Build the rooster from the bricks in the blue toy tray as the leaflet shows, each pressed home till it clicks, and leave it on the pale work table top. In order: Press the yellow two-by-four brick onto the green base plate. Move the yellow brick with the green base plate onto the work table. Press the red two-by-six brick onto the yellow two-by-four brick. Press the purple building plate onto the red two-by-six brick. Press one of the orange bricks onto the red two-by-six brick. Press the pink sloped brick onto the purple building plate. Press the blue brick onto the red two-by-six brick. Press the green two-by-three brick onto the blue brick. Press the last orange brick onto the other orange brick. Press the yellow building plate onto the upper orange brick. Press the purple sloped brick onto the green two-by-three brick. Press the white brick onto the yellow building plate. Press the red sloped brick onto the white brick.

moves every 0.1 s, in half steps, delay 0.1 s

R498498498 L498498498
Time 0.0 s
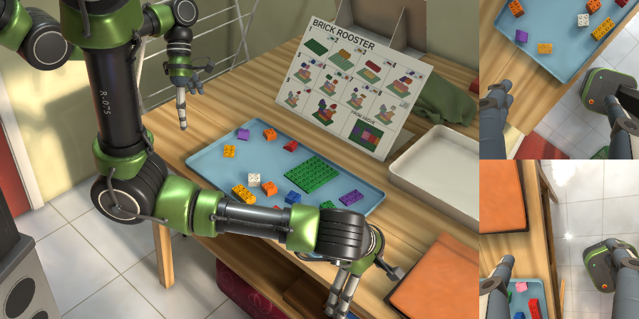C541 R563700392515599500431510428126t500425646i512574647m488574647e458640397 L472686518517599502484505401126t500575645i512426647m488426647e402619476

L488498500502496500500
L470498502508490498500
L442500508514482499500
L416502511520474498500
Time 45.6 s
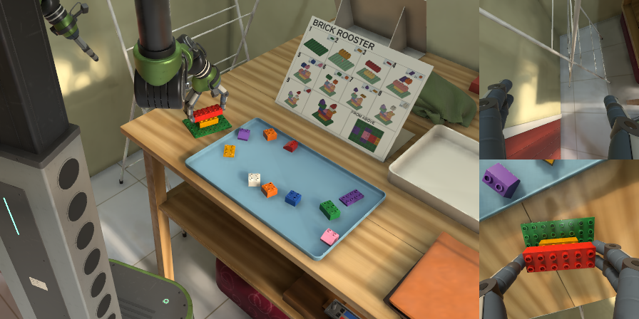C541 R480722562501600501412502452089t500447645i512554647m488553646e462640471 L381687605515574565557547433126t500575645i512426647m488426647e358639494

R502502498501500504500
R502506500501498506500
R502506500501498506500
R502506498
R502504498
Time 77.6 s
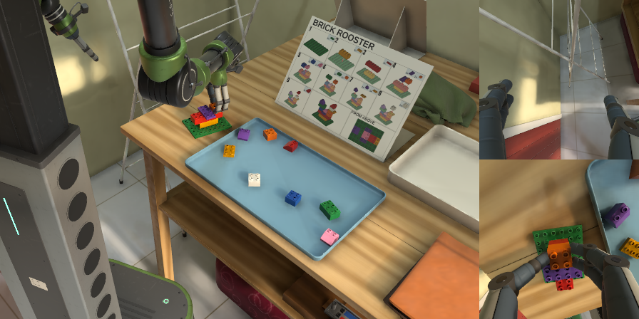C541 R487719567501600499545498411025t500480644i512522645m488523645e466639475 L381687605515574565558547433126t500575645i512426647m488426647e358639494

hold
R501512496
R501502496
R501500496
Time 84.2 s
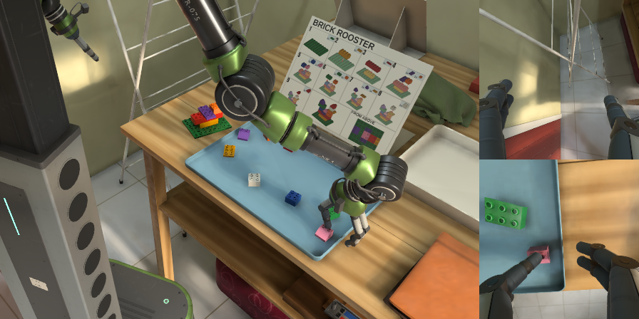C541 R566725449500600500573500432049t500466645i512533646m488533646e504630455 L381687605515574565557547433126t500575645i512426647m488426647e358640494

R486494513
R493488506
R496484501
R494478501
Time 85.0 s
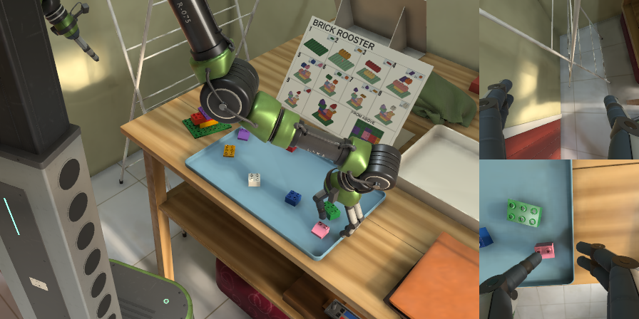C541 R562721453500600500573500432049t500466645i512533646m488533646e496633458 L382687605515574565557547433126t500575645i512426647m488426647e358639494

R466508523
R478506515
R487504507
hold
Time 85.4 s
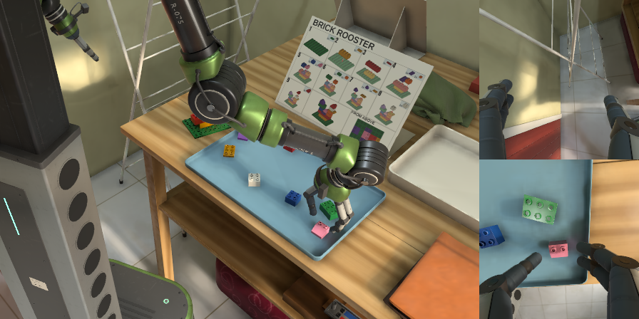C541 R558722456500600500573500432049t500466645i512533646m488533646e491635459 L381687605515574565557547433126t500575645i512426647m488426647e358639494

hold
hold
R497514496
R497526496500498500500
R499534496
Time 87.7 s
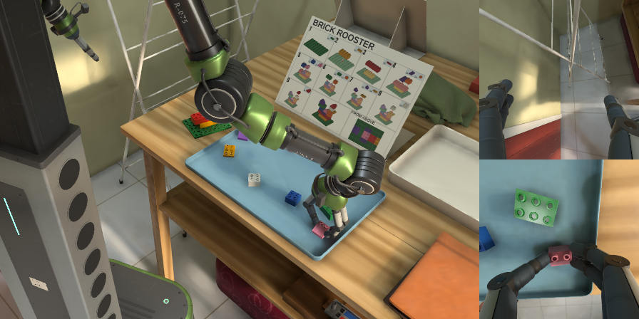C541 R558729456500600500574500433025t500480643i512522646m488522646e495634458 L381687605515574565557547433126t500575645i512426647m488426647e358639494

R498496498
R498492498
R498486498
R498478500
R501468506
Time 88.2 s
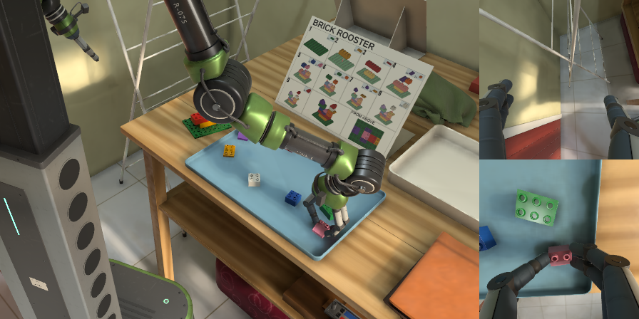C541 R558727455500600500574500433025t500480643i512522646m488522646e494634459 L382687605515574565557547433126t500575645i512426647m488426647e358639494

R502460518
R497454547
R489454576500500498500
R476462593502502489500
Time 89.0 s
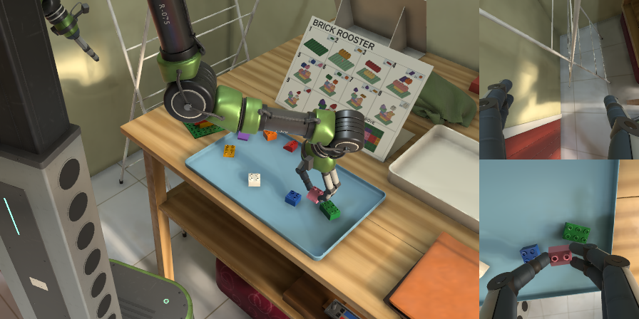C541 R552716479515599501571490431025t500480643i512522646m488522646e472640465 L382687605515574565557547433126t500575645i512426647m488426647e358640494

R433480612524508458500t500522491m500478492
R429484614529510461500
R426486615532508469500
R423486614534508479500
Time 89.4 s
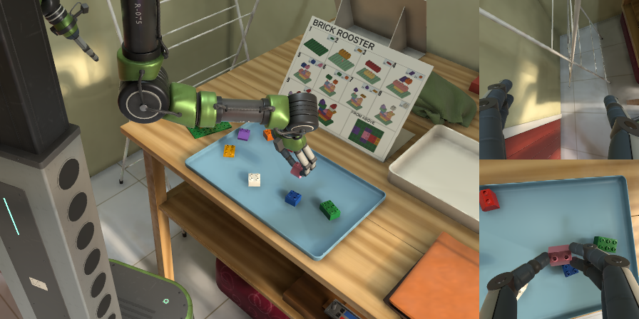C541 R541713498536592513565485425025t500480644i512522646m488522646e450639463 L381687605515574565557547433126t500575645i512426647m488426647e358639494

R421486612534508487500
R420488610532508498500
R418490611528508509500
R418490611522508518500
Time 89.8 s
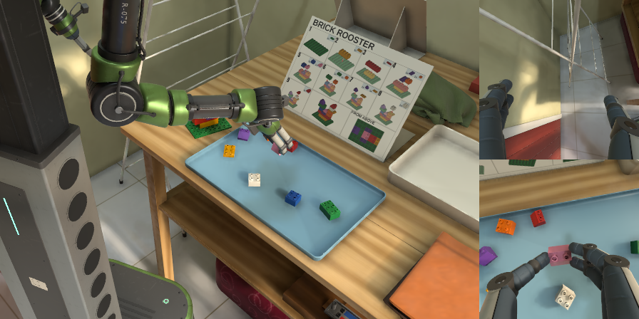C541 R528711517541587527560496420025t500480644i512522646m488522646e440637456 L381687605515574565557547433126t500575645i512426647m488426647e358639494

R416492611513508526500
R415490611504508532500
R412492610495508536500
R412492608485508538500
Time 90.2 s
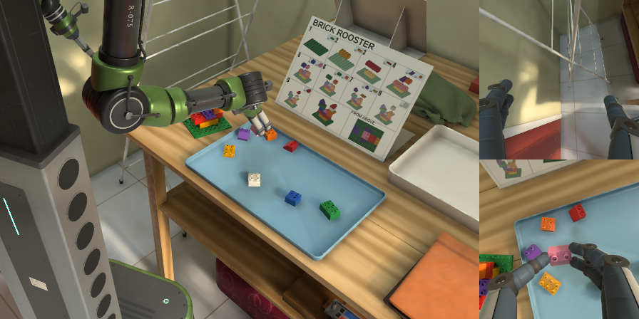C541 R514709535528592528556508417025t500480644i512522646m488522646e445637450 L381687605515574565557547433126t500575645i512426647m488426647e358639494

R409494604477508537500
R408496600470508533500
R407500595463508530500
R409502586462508524500
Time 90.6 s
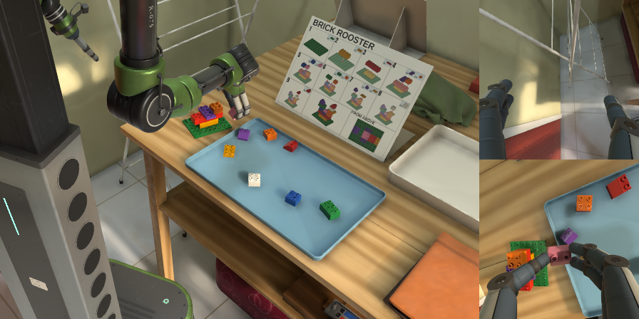C541 R499709552511599512551505414025t500480644i512522646m488522646e457640457 L381687605515574565557547433126t500575645i512426647m488426647e358639494

R413506573463508518500
R417514556472506512500
R426522540483504508500
R445528521493502504500
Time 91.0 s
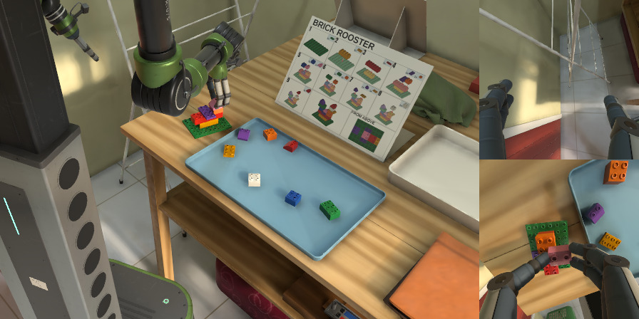C541 R485711562503600494547493412025t500480644i512522646m488522646e463640469 L381687605515574565557547433126t500575645i512426647m488426647e358639494

R467530507
R484522499
hold
hold
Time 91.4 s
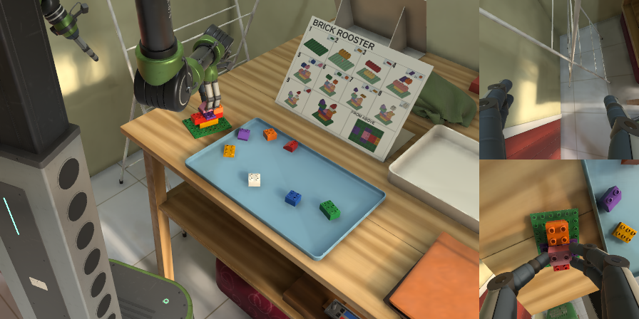C541 R480715563502600493547493412025t500480644i512522646m488522646e464640471 L381687605515574565557547433126t500575645i512426647m488426647e358639494

hold
hold
R504500497498500502500
R506500499498498502500
R506500499
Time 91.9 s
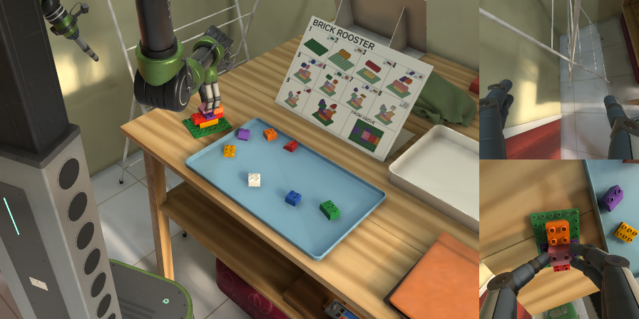C541 R480716563502600492547493412025t500480644i512522646m488522646e464640471 L381687605515574565557547433126t500575645i512426647m488426647e358639494

R504502499
hold
R500502498
R500504498
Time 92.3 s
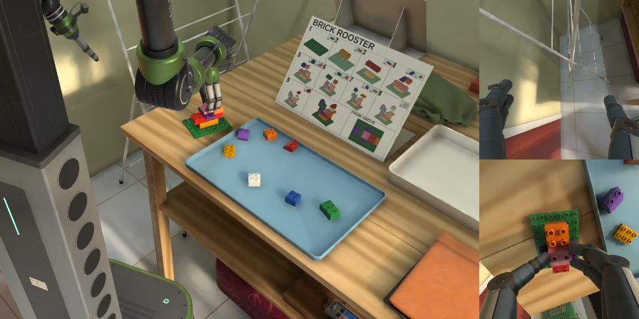C541 R481716563501600492548492413025t500480644i512522646m488522646e464640472 L381687605515574565557547433126t500575645i512426647m488426647e358639494

R500506498t500522492i500477491m500478491
hold
R500504498
hold
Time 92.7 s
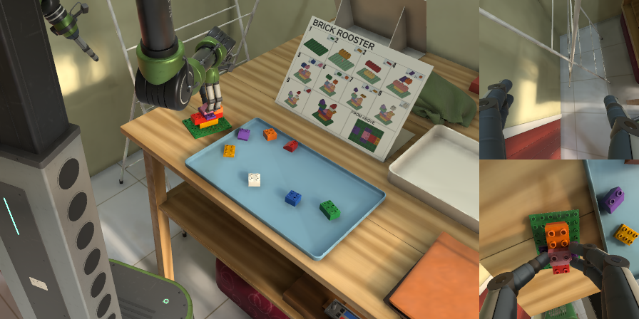C541 R481717563501600492548493413025t500480644i512522646m488522646e464640472 L381687605515574565557547433126t500575645i512426647m488426647e358639494

hold
R500512498506500501500
R499520496511500502500
R499524494511500502500
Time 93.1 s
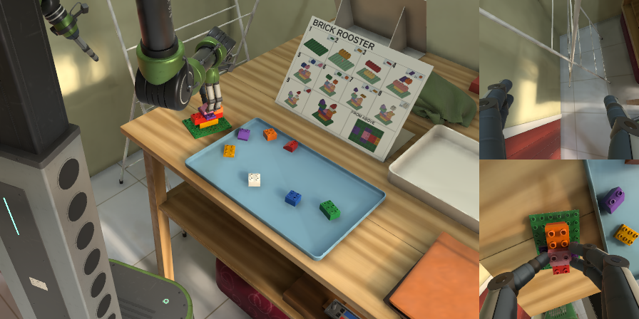C541 R481717563501600494548494412025t500479644i512522646m488522645e464640471 L381687605515574565557547433126t500575645i512426647m488426647e358639494

R499522494
R499522496t500525488i500479492m500480493
R499520496
R499512496
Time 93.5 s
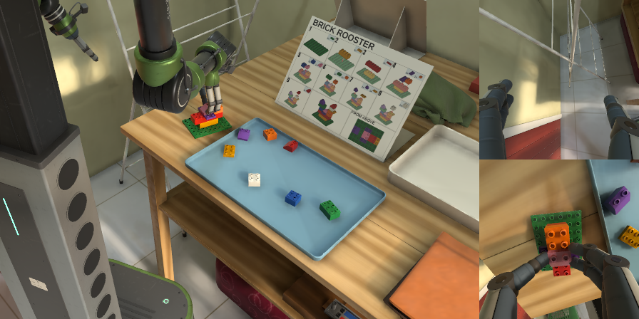C541 R481718563500600498548498412025t500480644i512522645m488522645e464640470 L381687605515574565558547433126t500575645i512426647m488426647e358639494

R499502494
hold
R499502494
hold
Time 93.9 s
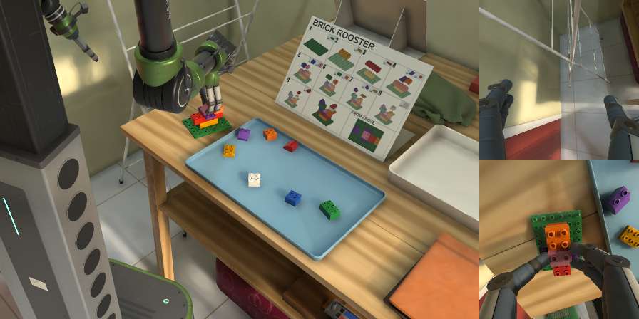C541 R481717563500600497548497412025t500480643i512522645m488522645e463640470 L381687605515574565557547433126t500575645i512426647m488426647e358640494

hold
R499500496t500519492i500484495m500484495
R499498496t500506498i500494499m500495499
Rt500499500i500501500m500501500
R500496498t500498500i500502500m500502500
R500490498t500498500i500503500m500503500
R502484500t500497500i500504500m500504500
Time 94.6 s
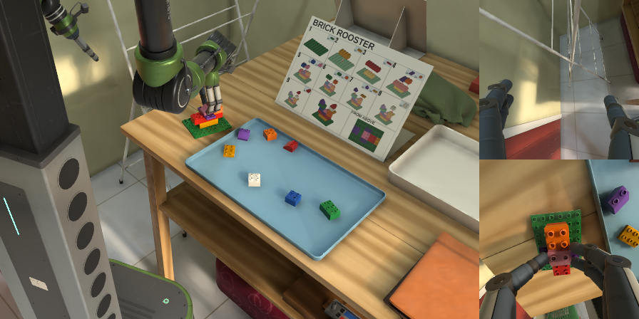C541 R481717563500600497548497412030t500477644i512524646m488524646e463640469 L381687605515574565557547433126t500575645i512426647m488426647e358640494

R513476502t500490501i500508501m500508501
R527474505
R551474502504502499500
R570480494508504498500i500503500
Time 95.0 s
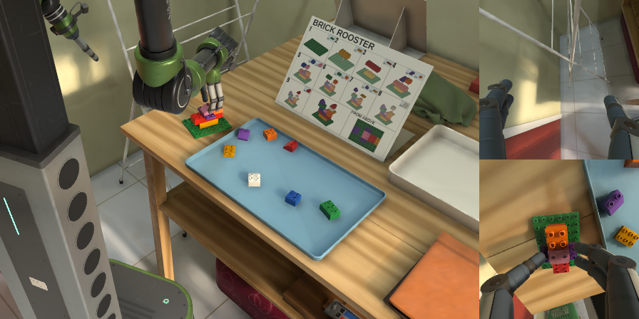C541 R484714564500600497548498412045t500468645i512531647m488531646e464640470 L381687605515574565557547433126t500575645i512426647m488426647e358639494

R582486481517508494500t500498501
R585492466526514489500m500501500
R590498451539520482500
R595502436549528478500
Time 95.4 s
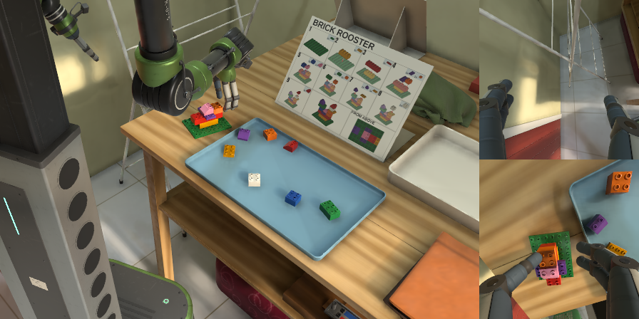C541 R497712561503600508543506410050t500466646i512533647m488532646e462640464 L381687605515574565557547433126t500575645i512426647m488426647e358639494

R600506420552536473500
R604508407551542471500
R602512398543548473500
R598514390536552476500
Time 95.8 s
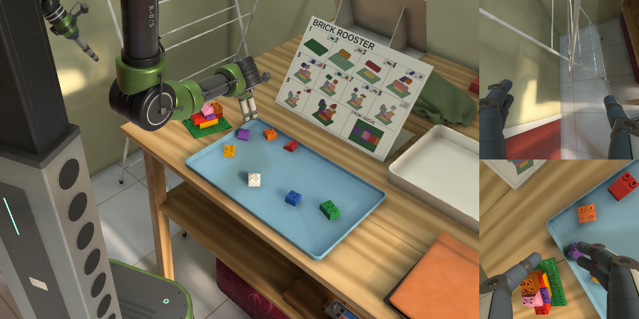C541 R514712549521592534528527408050t500466646i512533647m488533646e450639453 L381687605515574565557547433126t500575645i512426647m488426647e358639494

R591514386525554485500
R584514383517556492500
R580514380505554503500
R573516379495554513500
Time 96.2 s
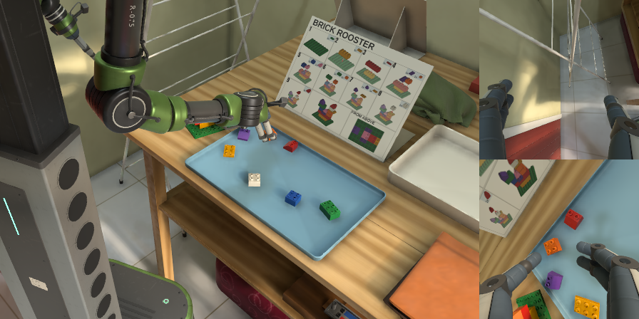C541 R530714531539584537502540408050t500466646i512533647m488533646e441637453 L381687605515574565557547433126t500575645i512426647m488426647e358639494

R568516374485552526500
R560516373481550535500
R553514371477548546500
R541516369474544552500
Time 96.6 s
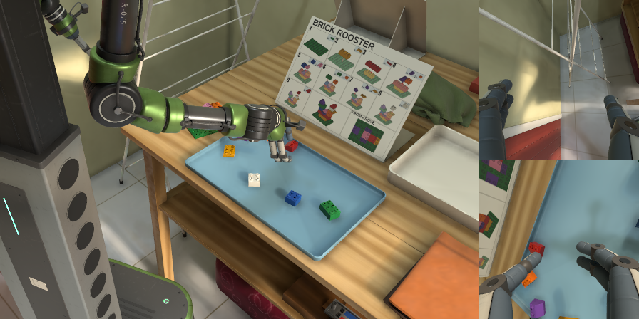C541 R540717510534592520471531410050t500466646i512533647m488533646e441638459 L381687605515574565557547433126t500575645i512426647m488426647e358639494

R528514378474538552500
R513514391477530550500
R500512412484522540500
R491512428490514529500
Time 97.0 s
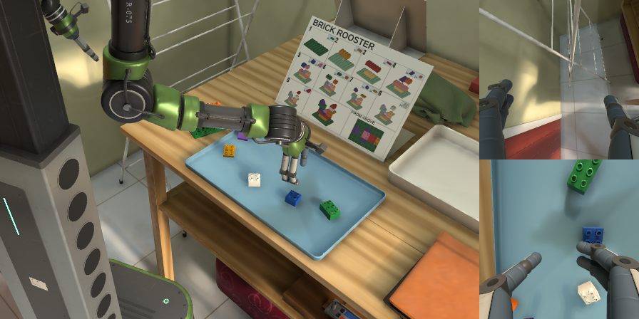C541 R544720491510599504447509415050t500466646i512533647m488533646e449639464 L381687605515574565557547433126t500575645i512426647m488426647e358639494

R485512446493508516500
R482512461
R485510478
hold
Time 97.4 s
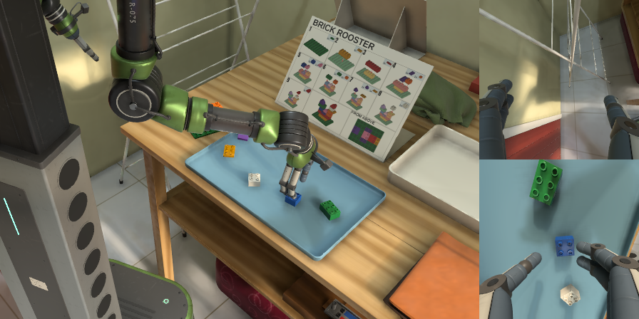C541 R542722482500600500443500418050t500466646i512533647m488533646e450639465 L381687605515574565557547433126t500575645i512426647m488426647e358639494

hold
hold
R499514496t500505500i500496500m500496500
R497528496i500495500m500495500
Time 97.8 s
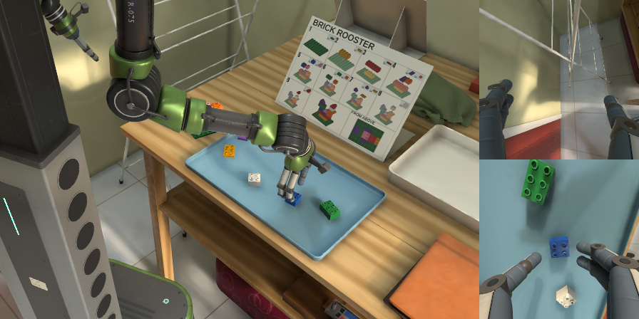C541 R542723481500600500443500418049t500466646i512533647m488532646e450639465 L381687605515574565557547433126t500575645i512426647m488426647e358639494

R497534496t500506500i500495500
R497530496t500506500i500495500m500495500
R499520496500502500500t500506500i500495500m500495500
Rt500506500i500495500m500495500
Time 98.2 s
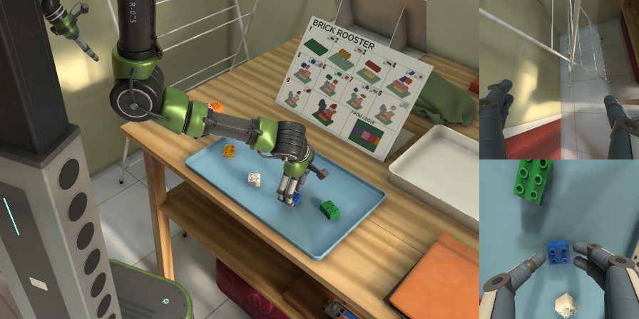C541 R541728481500600500443500418035t500474646i512526647m488526646e451639465 L381687605515574565557547433126t500575645i512426647m488426647e358639494

Rt500506500i500495500m500495500
Rt500506500i500495500m500495500
Rt500501500i500498500m500500501
Rt500511496i500492498m500492498
Rt500521490i500484494m500484494
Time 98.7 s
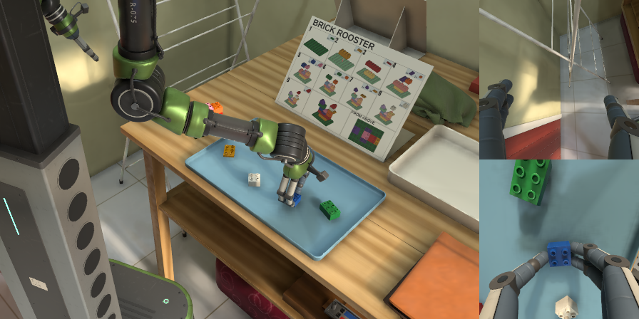C541 R541728481500600500442500418029t500477646i512523647m488524647e452639465 L381687605515574565557547433126t500575645i512426647m488426647e358639494

Rt500529485i500478491m500477491
Rt500527487i500478491
Ri500477491m500477491
hold
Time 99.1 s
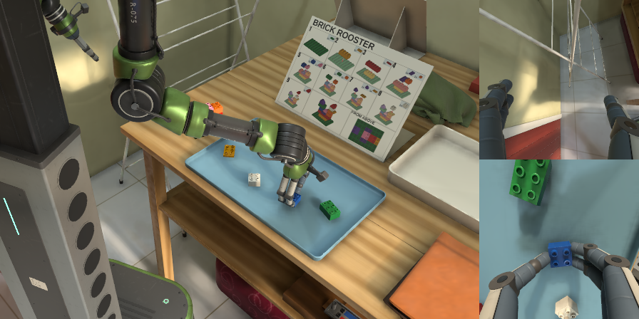C541 R541729481500600500442500418025t500481644i512523646m488523647e452639465 L381687605515574565557547433126t500575645i512426647m488426647e358639494

hold
R500494500
R500488502
R505482513
R510480529
R511474555502498500500
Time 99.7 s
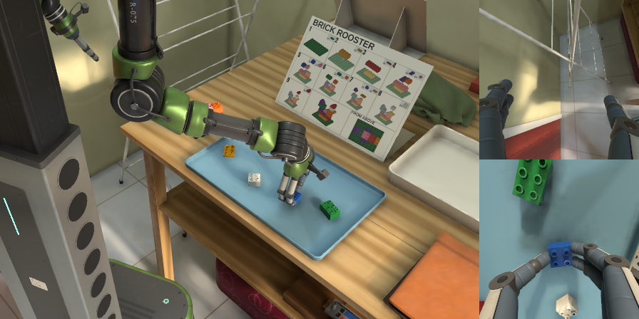C541 R542727482500600500442500418025t500481644i512523646m488523647e451639464 L381687605515574565557547433126t500575645i512426647m488426647e358639494

R506470578502496498500
R494466601504488491500
R478464615507480484500
R459464621510472480500
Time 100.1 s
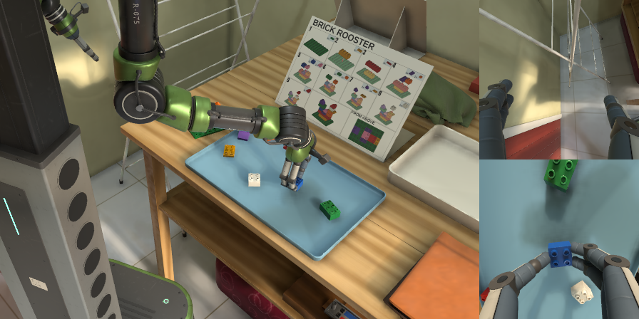C541 R543722495503600501445502416025t500481644i512523646m488523647e451639462 L381687605515574565557547433126t500575645i512426647m488426647e358639494

R447462621512466477500
R436462617512460479500
R427462615512456481500t500525489i500476491m500476491
R422464610511454485500
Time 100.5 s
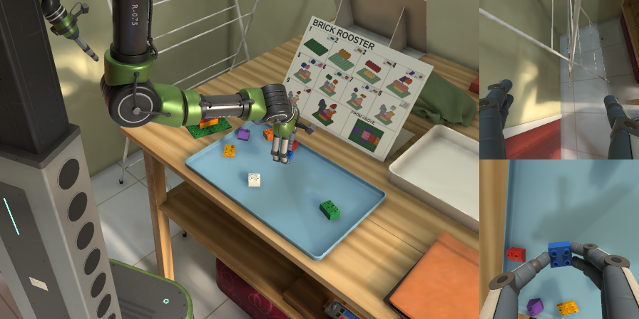C541 R535716516514599507463512408025t500481644i512523646m488523647e447638457 L381687605515574565557547433126t500575645i512426647m488426647e358639494

R417464605508452488500
R414466601505452493500
R410468598501450496500
R405470593498450500500
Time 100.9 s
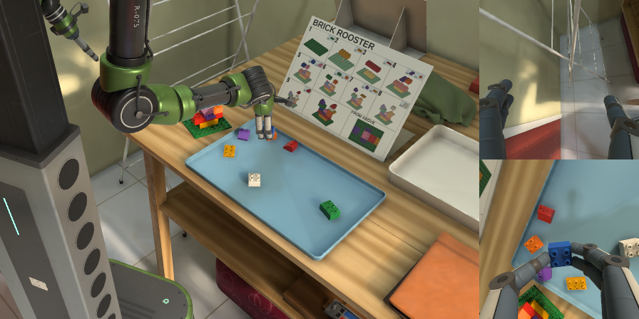C541 R521710533518597515490517402025t500481644i512523646m488523647e448638452 L381687605515574565557547433126t500575645i512426647m488426647e358639494

R402472587495452503500
R396474582489452506500
R394478579485454507500
R386482572481454508500
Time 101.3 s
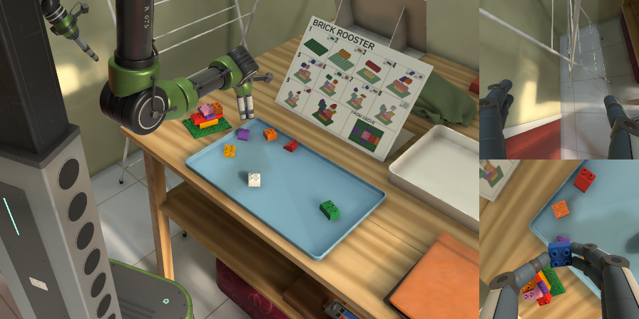C541 R505706548512598515517513402025t500481644i512523646m488523647e454639453 L381687605515574565557547433126t500575645i512426647m488426647e358639494

R378490564477458509500
R374504550475462509500
R374520534473466510500
R395540513477474507500
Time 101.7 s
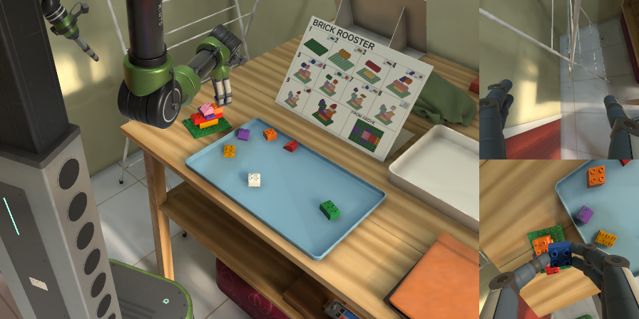C541 R485705559506600504539501408025t500481644i512523646m488523647e460640460 L381687605515574565557547433126t500575645i512426647m488426647e358639494

R422554500485482505500
R453556491491490504500
R476548491
R491530494
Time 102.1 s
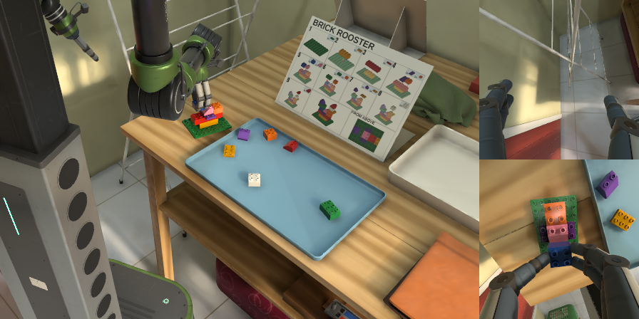C541 R473714559504600495548494412025t500481644i512523646m488523647e462640463 L381687605515574565557547433126t500575645i512426647m488426647e358639494

hold
R500504498
Rt500524490m500476490
R500500498
